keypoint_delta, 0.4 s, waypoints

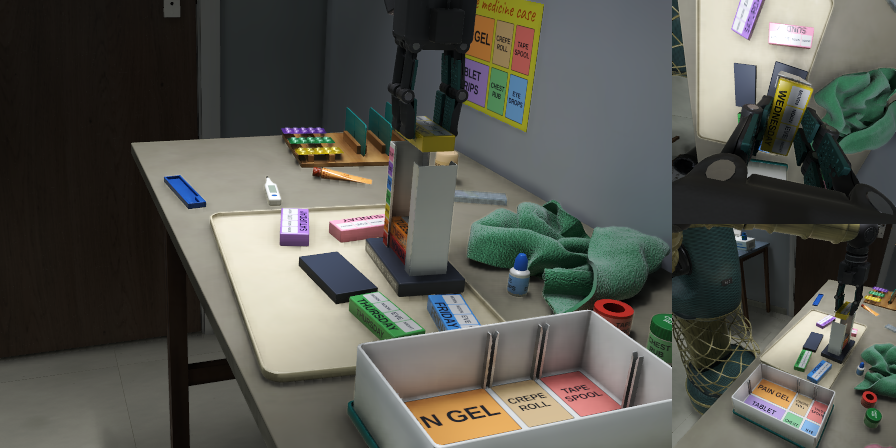R 115 219 918, 0 100 -1, 97 0 25, 39. Camera 419, 2 36 93, 100 -5 0

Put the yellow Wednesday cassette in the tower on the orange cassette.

R500556498505500502496499500
